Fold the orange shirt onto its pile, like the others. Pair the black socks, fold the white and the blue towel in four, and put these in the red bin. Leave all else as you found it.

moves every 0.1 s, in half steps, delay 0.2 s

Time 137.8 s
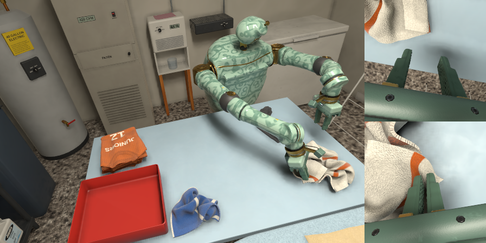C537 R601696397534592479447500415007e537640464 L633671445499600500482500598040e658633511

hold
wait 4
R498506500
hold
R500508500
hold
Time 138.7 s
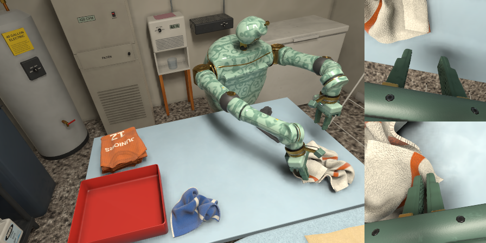C537 R601696397534592479447500415007e537640464 L633671445499600500482500598040e658633511

hold
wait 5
R498506500
hold
R500508500
hold
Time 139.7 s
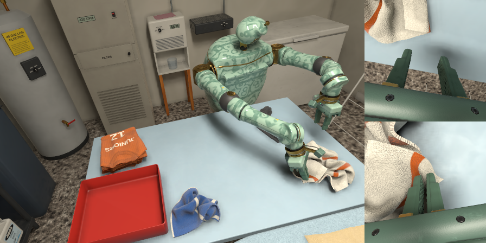C537 R601696397534592479447500415007e537640464 L633671445499600500482500598040e658633511

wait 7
R498506500
hold
R500508500
hold
hold
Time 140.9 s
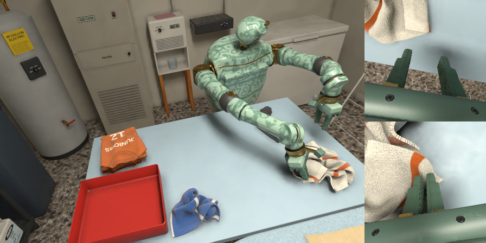C537 R601696397534592479447500415007e537640464 L633671445499600500482500598040e658633511

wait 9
R498506500
hold
R500508500
hold
hold
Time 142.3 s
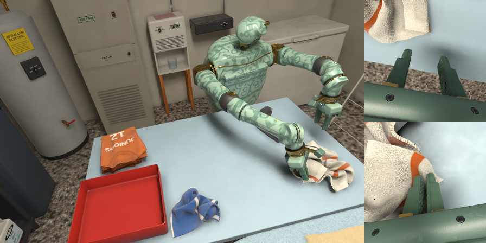C537 R601696397534592479447500415007e537640464 L633671445499600500482500598040e658633511

hold
R498494502
R494486505
R492476505500500500495
R493464507
R493460509
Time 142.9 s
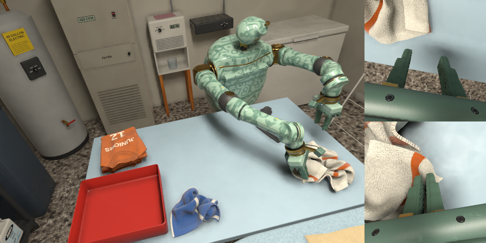C537 R600693397534592479446500416004e534638464 L633672445499600500482500598040e658633511

R491460509
R491462509
R489464511
R485466514500502502500
R480468516500504504500
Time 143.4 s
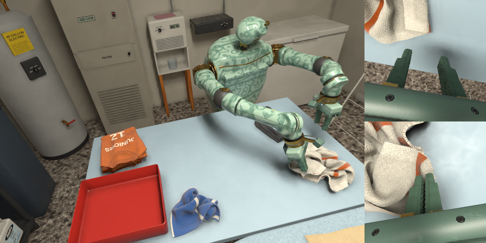C537 R598683399534592479446500416004e528632462 L633671445499600500482500598040e658633511

R474470521501504506500
R466470524503504506500
R459470528502504504500
R455470531502504504500
R451470533503504506500
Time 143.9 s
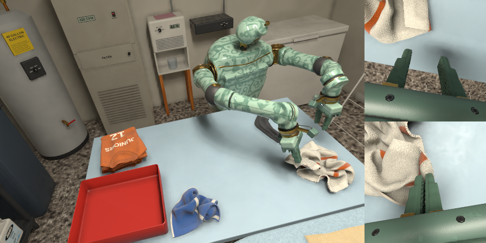C537 R590676404529593478443499418004e517625462 L633671445499600500482500598040e658633511

R447470536503504506500
R445472536503504506500
R441472536503504506500
R443474536502504504500
R445476536502504504500
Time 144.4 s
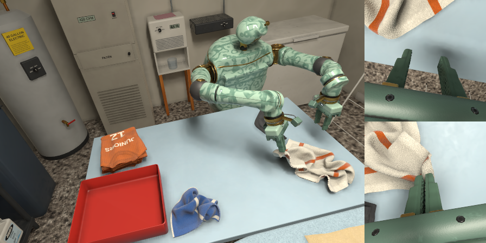C537 R577668413524595479440497420004e502619464 L633671445499600500482500598040e658633511

R447478536503504506500
R449478534503504506500
R455480529503504506500
R459482526503504506500
R466484522503504506500
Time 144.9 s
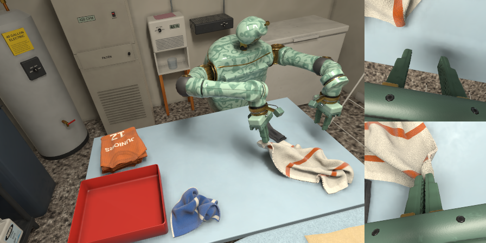C537 R563663422520596479438496422004e488615468 L633671445499600500482500598040e658633511

R474486519502504504500
R485492512
R492496505500502502500
hold
hold
